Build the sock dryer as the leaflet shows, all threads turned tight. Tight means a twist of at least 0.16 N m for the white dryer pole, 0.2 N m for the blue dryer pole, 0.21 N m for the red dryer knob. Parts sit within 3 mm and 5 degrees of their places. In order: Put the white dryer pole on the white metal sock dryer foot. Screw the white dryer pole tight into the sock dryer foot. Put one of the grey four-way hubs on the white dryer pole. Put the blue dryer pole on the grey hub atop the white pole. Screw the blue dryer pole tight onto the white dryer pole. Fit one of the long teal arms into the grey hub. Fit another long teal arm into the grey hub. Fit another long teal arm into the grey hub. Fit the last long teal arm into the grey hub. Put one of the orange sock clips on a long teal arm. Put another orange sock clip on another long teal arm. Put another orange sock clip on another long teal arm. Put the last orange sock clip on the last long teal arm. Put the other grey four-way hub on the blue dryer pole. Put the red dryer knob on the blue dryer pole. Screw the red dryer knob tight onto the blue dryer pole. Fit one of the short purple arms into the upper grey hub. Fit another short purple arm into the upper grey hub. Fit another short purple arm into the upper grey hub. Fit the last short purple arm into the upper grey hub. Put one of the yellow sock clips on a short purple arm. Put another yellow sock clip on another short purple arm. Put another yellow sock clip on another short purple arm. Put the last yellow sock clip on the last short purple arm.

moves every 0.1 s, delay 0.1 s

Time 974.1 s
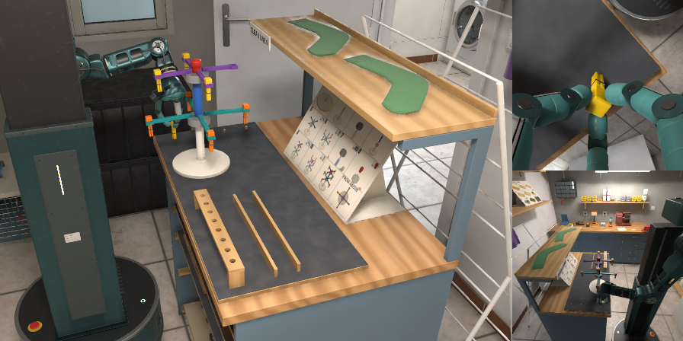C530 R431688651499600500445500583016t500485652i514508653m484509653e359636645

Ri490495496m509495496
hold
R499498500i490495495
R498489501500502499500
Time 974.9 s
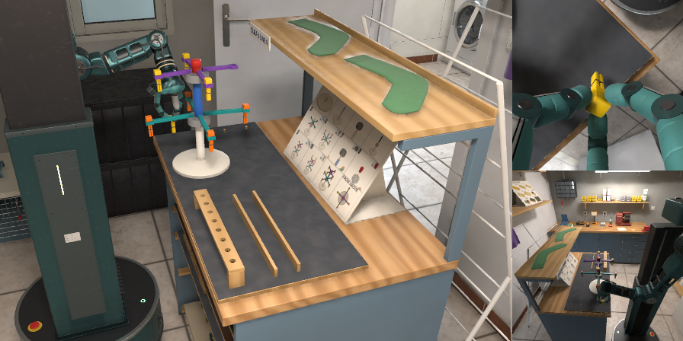C530 R430682654501600500458500591016t500486652i514508653m484509653e363635648

R526500524499531501500i490496495m510496495
R534501519499532501500i490496495m510496496
R537500513500532501500i490496495m510496496
R533499506501532500500i490496495m510496496
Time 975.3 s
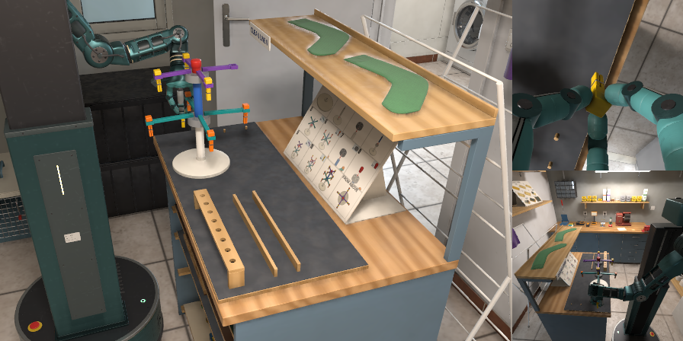C530 R441682663500600498502502600016t500486652i514508653m484509653e384622657

R526499501502531499500i490496495m510496495
R518498497502531498500i489496495m510496495
R514497496502532497500i489496495m511496495
R511495494502532497500i489496495m510497495
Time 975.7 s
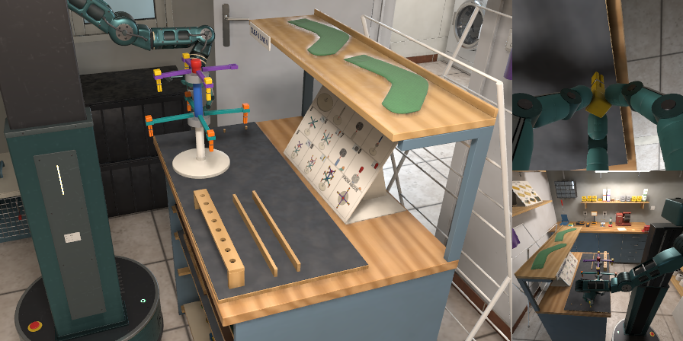C530 R451682664501600500541499591016t500486652i514508653m484509652e397610658

R510494493502532498500i489496495m510497496
R509493492502532498500i489496495m510497496
R509491492502532498500i489496495m510497496
R508490492502531498500i489496495m511497495
